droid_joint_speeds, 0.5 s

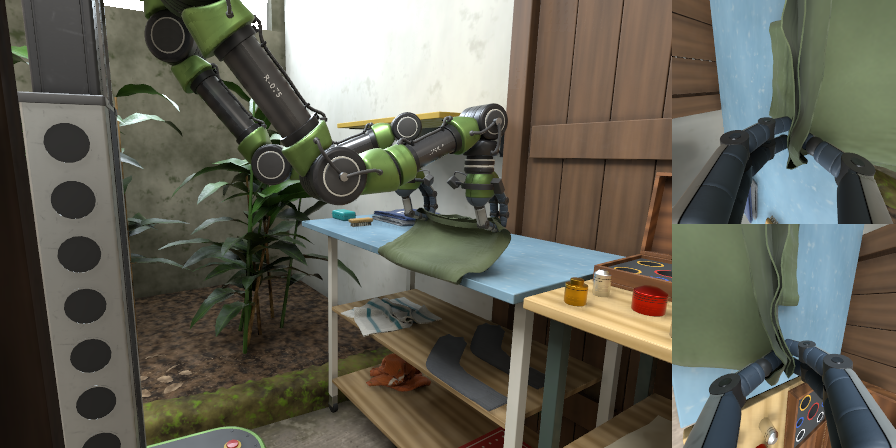R joints 3 30 83 -1 -114 -20, 712 -222 910, 60 18 -78, 75 23 62, 0, tips 0 -9 146, 12 6 147, -12 8 148. L joints -26 32 80 1 -112 31, 674 -19 910, 62 6 -78, -78 -7 -63, 0, tips 0 17 143, 12 0 145, -12 1 146. Torso joints 595. Base. Camera 11 -909 1073, 40 90 -18, 92 -40 0

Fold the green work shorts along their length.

[-0.03, 0.14, -0.32, -0.04, 0.05, -0.01, 1.00, 0.000, 0.000, 0.000, 0.000, 0.000, 0.000, 0.000, 0.000, 0.000, 0.05, 0.13, -0.31, 0.09, 0.03, 0.01, 1.00, 0.000, 0.000, 0.000, 0.000, 0.000, 0.000, 0.000, 0.000, 0.000, 0.000, 0.000, 0.000, 0.000]
